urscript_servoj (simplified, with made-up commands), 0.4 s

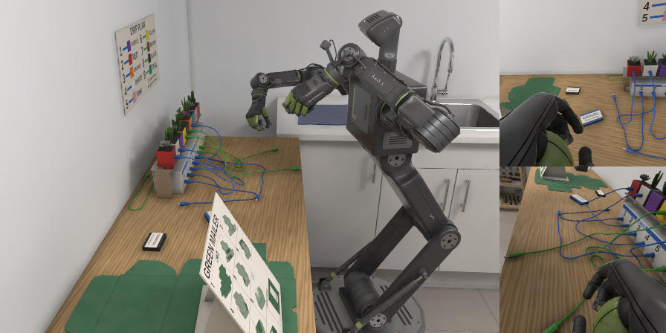R joints 51 78 -51 104 120 -68 -23, 388 -285 90, -31 29 -90, 67 74 1, 12, tips 17 27 107, 18 66 107, 6 43 75, -10 40 66, -22 39 60. L joints 135 75 -91 124 96 -83 78, 394 247 335, 13 -41 -90, -96 -28 -1, 9, tips 17 -30 107, 18 -64 108, 6 -43 74, -10 -40 66, -21 -39 60. Torso joints 433. Base. Camera 729 1534 764, -14 -90 -41, -99 15 -1
right: servoj([0.8957, 1.3594, -0.8963, 1.8141, 2.0996, -1.1803, -0.3950])
right: rq_move(223)
right: set_thumb([0.017, 0.027, 0.107])
right: set_index([0.018, 0.066, 0.107])
right: set_middle([0.006, 0.043, 0.075])
right: set_ring([-0.010, 0.040, 0.066])
right: set_little([-0.022, 0.039, 0.060])
left: servoj([2.3484, 1.3039, -1.5905, 2.1652, 1.6789, -1.4458, 1.3527])
left: rq_move(231)
left: set_thumb([0.017, -0.030, 0.107])
left: set_index([0.018, -0.064, 0.108])
left: set_middle([0.006, -0.043, 0.074])
left: set_ring([-0.010, -0.040, 0.066])
left: set_little([-0.021, -0.039, 0.060])
set_torso([0.433])
set_base([0.000, 0.000, 0.0000])

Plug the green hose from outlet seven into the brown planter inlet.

right: servoj([0.9031, 1.2024, -0.9424, 1.6757, 2.0956, -1.4179, -0.7221])
right: rq_move(254)
right: set_thumb([0.018, 0.037, 0.103])
right: set_index([0.019, 0.055, 0.104])
right: set_middle([0.006, 0.044, 0.072])
right: set_ring([-0.010, 0.041, 0.064])
right: set_little([-0.021, 0.040, 0.058])
left: servoj([2.3489, 1.3015, -1.5867, 2.1541, 1.6953, -1.4495, 1.3312])
left: rq_move(232)
set_base([0.000, 0.000, 0.0005])
